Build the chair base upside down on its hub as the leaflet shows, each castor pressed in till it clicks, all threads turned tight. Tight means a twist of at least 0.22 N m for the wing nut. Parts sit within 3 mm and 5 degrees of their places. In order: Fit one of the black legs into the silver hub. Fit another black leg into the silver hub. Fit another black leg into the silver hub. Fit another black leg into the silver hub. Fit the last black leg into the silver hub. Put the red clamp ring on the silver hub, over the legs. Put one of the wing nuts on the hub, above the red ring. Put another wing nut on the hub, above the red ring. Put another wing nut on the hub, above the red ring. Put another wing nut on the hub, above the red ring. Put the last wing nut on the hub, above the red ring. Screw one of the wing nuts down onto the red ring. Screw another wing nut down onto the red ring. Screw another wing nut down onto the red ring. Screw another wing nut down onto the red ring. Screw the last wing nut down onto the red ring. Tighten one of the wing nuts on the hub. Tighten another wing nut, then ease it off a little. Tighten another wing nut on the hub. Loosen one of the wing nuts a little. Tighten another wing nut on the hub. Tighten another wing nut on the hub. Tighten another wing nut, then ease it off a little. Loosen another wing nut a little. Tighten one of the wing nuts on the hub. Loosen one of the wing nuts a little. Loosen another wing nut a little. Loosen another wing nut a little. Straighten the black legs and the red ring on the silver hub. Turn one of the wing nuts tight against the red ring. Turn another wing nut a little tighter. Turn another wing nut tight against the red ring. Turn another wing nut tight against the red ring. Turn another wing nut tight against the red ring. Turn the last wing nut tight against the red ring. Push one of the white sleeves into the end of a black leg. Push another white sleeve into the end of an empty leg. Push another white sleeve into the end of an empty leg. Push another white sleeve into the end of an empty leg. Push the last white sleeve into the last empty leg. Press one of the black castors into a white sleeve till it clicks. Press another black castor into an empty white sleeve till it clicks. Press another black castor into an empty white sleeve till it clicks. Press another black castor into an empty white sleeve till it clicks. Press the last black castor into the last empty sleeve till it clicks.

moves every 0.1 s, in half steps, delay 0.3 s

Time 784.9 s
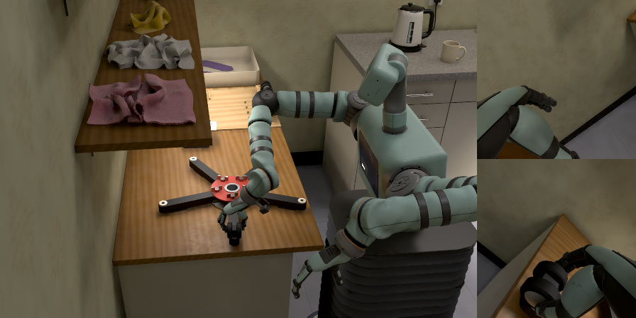C533 R498767557503600502400503502037t512512604i521561605m506562605e524691624 L544709440500600500597500525080t513510603i518411604m503410605e639655449

R504498502
R504492502
R504490502
R504488502
R504486502
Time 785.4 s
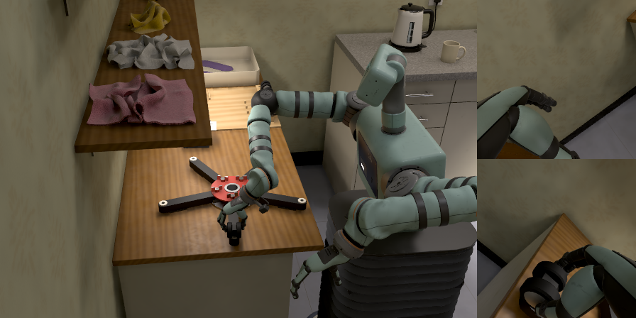C533 R498766557504600503400504502038t512512604i521562605m506562605e524691624 L543709440500600500597500525080t513510603i518411604m503410605e639655449

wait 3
Rt502523495i498489497m499488496
R503490501t500499500i500499500m500499500
Ri500501500m500501500
Rt500499500i500501500m500501500
Rt500499500i500502500m500502500
